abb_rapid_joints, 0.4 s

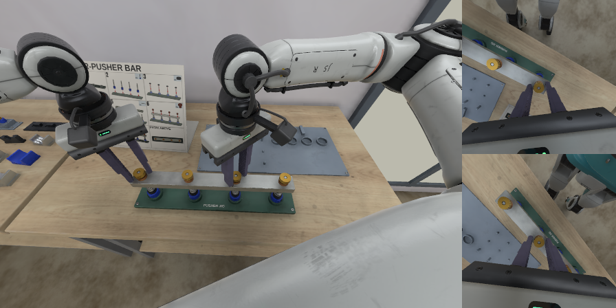R joints 97 37 -88 122 -81 93 67, 349 -115 130, 0 0 -100, -33 94 0, 35. L joints 102 32 -96 102 100 -88 -97, 444 115 130, 0 0 -100, -25 97 0, 35. Torso joints 383. Base. Head -20 50. Camera 142 -26 480, 60 -22 -77, -34 -94 0
T_ROB_R: MoveAbsJ [97.2,36.9,-87.8,122.4,-81.5,92.6,66.5], vmax, fine, tool0;
T_ROB_R: g_MoveTo 34.9;
T_ROB_L: MoveAbsJ [102.2,32.0,-96.4,101.7,100.3,-87.9,-96.5], vmax, fine, tool0;
T_ROB_L: g_MoveTo 35.1;
Set_torso [383.3];
Set_base [0.0,0.0,0.0];
Set_head [-20.0,49.9];

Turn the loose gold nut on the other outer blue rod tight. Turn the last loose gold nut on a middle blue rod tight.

T_ROB_R: MoveAbsJ [94.9,36.6,-85.6,122.5,-82.7,94.3,16.8], vmax, fine, tool0;
T_ROB_L: MoveAbsJ [104.1,31.8,-99.0,101.9,101.3,-86.0,-46.6], vmax, fine, tool0;
Set_torso [384.3];
Set_head [-19.9,49.9];
